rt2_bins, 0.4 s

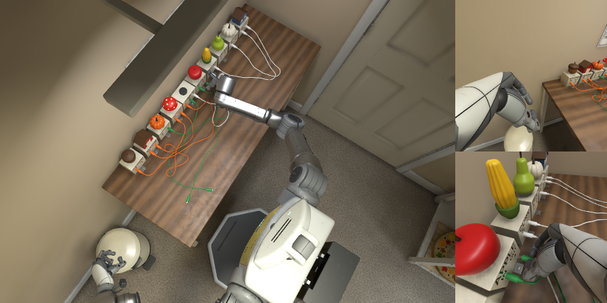R 684 -537 33, 50 30 -81, 1 -94 -34, 0, tips 18 40 122, 20 61 124, 7 49 67, -11 47 59. L 519 336 202, 0 -54 -84, -100 0 0, 5, tips 17 -36 122, 18 -66 124, 7 -47 80, -11 -44 72. Base. Camera 245 128 1513, 11 -27 -96, -84 -54 6

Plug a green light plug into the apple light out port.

0 128 129 129 128 128 128 255 128 128 128 128 127 127 128 128 129 128 128 128 128 128 128 128 128 128 244 128 128 128 128 128 128 128 128 128 128 128 128 128 128 128
